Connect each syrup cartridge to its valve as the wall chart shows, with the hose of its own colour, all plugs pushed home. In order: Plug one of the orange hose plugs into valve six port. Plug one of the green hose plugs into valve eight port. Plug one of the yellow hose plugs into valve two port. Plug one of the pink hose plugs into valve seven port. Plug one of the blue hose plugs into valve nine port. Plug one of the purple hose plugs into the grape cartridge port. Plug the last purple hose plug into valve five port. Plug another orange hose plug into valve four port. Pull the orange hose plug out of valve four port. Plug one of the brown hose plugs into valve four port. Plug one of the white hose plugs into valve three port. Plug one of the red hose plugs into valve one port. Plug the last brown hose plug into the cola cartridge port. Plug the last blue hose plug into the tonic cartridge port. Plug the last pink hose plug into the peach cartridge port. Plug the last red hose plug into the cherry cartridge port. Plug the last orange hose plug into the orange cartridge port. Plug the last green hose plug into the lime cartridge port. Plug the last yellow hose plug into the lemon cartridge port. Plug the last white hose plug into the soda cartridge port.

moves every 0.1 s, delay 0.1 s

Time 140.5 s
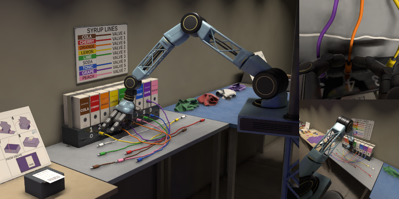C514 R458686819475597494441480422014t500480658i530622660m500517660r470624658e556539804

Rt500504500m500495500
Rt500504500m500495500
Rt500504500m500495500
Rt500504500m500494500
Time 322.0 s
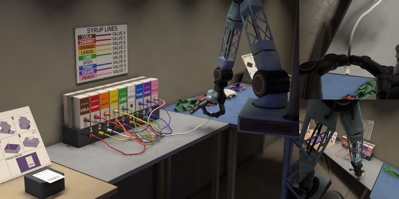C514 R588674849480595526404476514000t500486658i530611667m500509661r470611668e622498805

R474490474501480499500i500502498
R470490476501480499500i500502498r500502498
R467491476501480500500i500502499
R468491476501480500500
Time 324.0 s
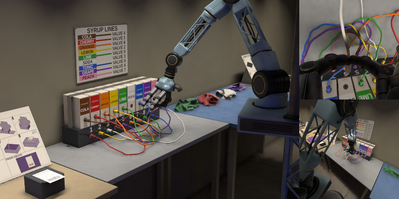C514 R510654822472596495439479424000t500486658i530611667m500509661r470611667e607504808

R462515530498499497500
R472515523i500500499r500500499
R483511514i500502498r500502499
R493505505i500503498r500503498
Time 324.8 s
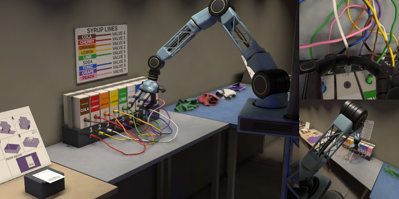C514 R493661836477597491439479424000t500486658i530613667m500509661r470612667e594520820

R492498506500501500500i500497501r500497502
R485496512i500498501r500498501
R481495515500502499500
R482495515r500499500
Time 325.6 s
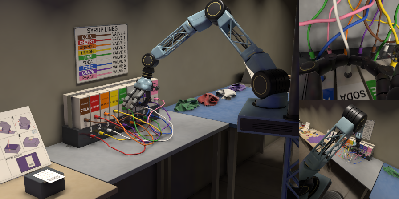C514 R485659843478597492437479425000t500486658i530608669m500509661r470608669e590524822

R497501501
R495502502
R494503502
R495504502
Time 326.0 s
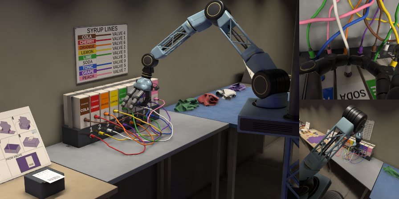C514 R484659843477597492437479425000t500486658i530608669m500509661r470608669e589525822

R496503502501497502500
R498501503502494503500
R499500503502495502500t500505498i500499501m500492496r500499501
R499500502501498501500i500498502r500498501
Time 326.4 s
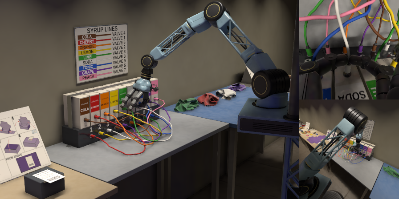C514 R482660844476597492440479422000t500486658i530608669m500509661r470608669e589526823

Rm500493496
R499500501t500504498i500501499m500493497r500502499
Ri500504497r500506497
R497500503i500507496r500507496
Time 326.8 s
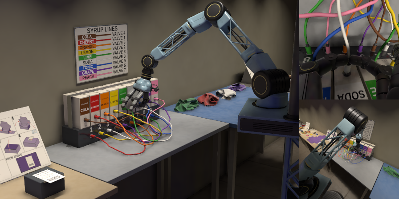C514 R482660844475597493442479421000t500486658i530607670m500509661r470606670e589526823

R495500505i500507496r500506496
R493499506i500504497r500504497
R494499505i500505496m500493496r500504497
R494498505i500505496
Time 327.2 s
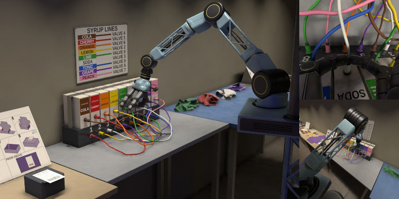C514 R481660845475597493442479421000t500486659i530615665m500510661r470614665e589527824

R494499506
R493500506
R493499505
R492498506t500506496m500491495r500499501
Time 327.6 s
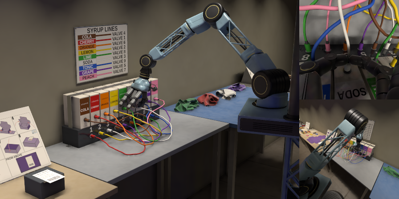C514 R480660846476597492442479421001t500485659i530619662m500510661r470616664e588528824

R492498506
R493499505t500507496i500499501m500490494r500498502
R493498505
Rt500508496i500498501m500488494r500498501
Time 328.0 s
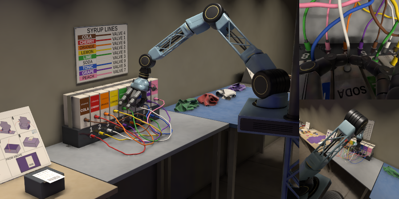C514 R479660847476597492442479421001t500485659i530620662m500509661r470616664e587529825

Rt500508495i500498501m500487493r500499500
hold
Rt500509495i500495504m500486492r500498502
R499501501500500500500i500494504r500497502
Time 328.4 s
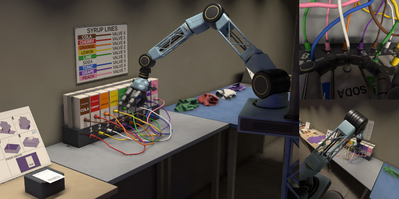C514 R479660847476597492442479422001t500485659i530617663m500509661r470614665e587529825

R499500500t500506496i500498501m500491494r500501500
R499499500501499501500t500499497i500507495m500501497r500508494
Rt500494499i500512491m500508499r500512490
Ri500509492m500510500r500506494
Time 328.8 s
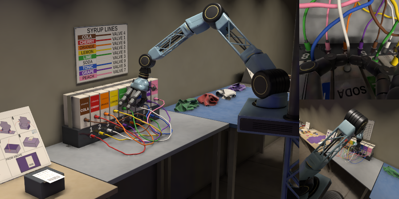C514 R479660847476597493442479421002t500485659i530615665m500509660r470616664e587528824

Rt500494500r500505496
Ri500503497m500504500r500503497
R501497501m500501500
R504489497t500495500m500503500r500505496
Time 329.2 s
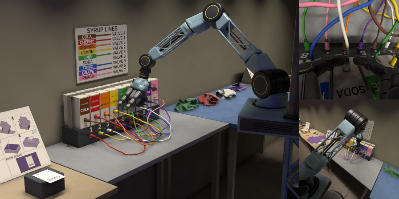C514 R479660847475597493442479421017t500479657i530620661m500519660r470620662e587528824

R509478492t500494500m500506500r500505496
R519468485t500491500i500504496m500509500
R528465478500500499500t500490502m500511500r500504496
R533467472500500498500t500489502m500510500
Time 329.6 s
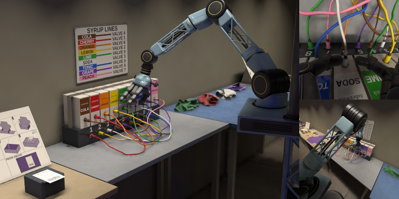C514 R483652844475597493442480421028t500473657i530622659m500524660r470622659e593521820

R534472468501501497500t500493501i500504496m500507500
R535476466501501497500
R536477465501501496500t500498499
R537478466502501496500
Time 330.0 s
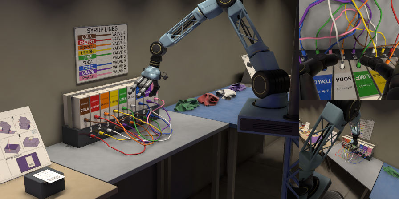C514 R497639831477597496441482421047t500464658i530622659m500534660r470624657e603505808

R536478466502501496500
R536478465501501496500
R536478466501502495500
R530483472
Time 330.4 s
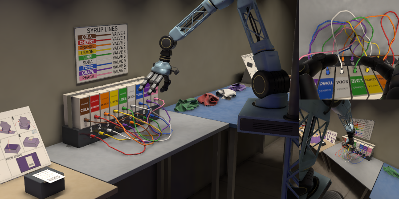C514 R512630816481598499439487422048t500463658i530622659m500534660r470624657e614492790

R521488479501501497500
R511494490
hold
hold
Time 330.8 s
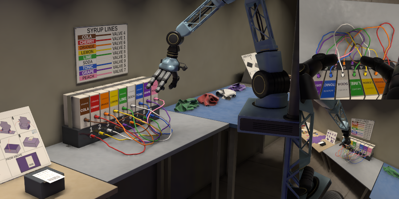C514 R522624807484599502437491423048t500463658i530622659m500535660r470625657e620486777

hold
hold
hold
hold
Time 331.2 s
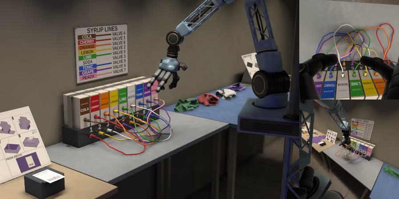C514 R522624807485599501437491423048t500463658i530622659m500535660r470625657e620486778

hold
hold
hold
hold
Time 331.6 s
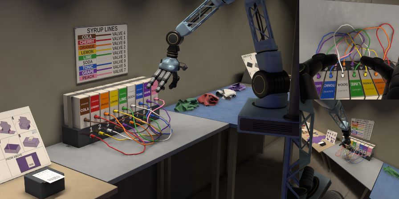C514 R522624807485599501437491423048t500463658i530622659m500535660r470625657e620486778

hold
hold
hold
hold
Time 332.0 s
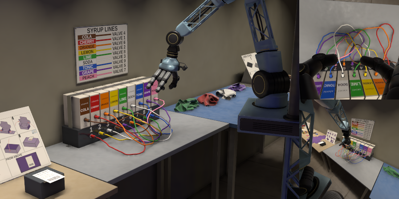C514 R522624807485599501437491423048t500463658i530622659m500535660r470625657e620486778

done
